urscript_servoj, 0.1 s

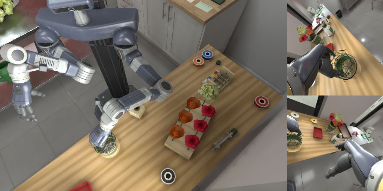R joints -49 99 35 89 -73 -115 -31, 481 -113 1234, 0 0 -100, 100 0 0, 96, tips 15 -12 123, 21 106 124, 4 106 125, -13 107 122, -28 104 102. L joints 39 79 -60 87 78 -81 -3, 553 129 1044, 0 -1 -100, -71 71 -1, 36, tips 16 -12 125, 15 -82 126, 6 -44 70, -10 -41 63, -21 -40 57. Torso joints 549. Base. Camera 776 408 1938, -47 -9 -88, -9 99 -6
servoj([-0.8549, 1.7333, 0.6128, 1.5452, -1.2658, -2.0135, -0.5328]) # right
rq_move(0) # right
set_thumb([0.015, -0.012, 0.123]) # right
set_index([0.021, 0.106, 0.124]) # right
set_middle([0.004, 0.106, 0.125]) # right
set_ring([-0.013, 0.107, 0.122]) # right
set_little([-0.028, 0.104, 0.102]) # right
servoj([0.6818, 1.3856, -1.0506, 1.5190, 1.3663, -1.4159, -0.0545]) # left
rq_move(160) # left
set_thumb([0.016, -0.012, 0.125]) # left
set_index([0.015, -0.082, 0.126]) # left
set_middle([0.006, -0.044, 0.070]) # left
set_ring([-0.010, -0.041, 0.063]) # left
set_little([-0.021, -0.040, 0.057]) # left
set_torso([0.549])
set_base([0.000, 0.000, 0.0000])

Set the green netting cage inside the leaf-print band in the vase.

servoj([-0.8546, 1.7348, 0.6122, 1.5440, -1.2663, -2.0141, -0.5328]) # right
servoj([0.7010, 1.3307, -1.0922, 1.5415, 1.3296, -1.3727, -0.0667]) # left
rq_move(169) # left
set_thumb([0.016, -0.015, 0.125]) # left
set_index([0.015, -0.080, 0.126]) # left
set_base([0.000, 0.000, -0.0001])
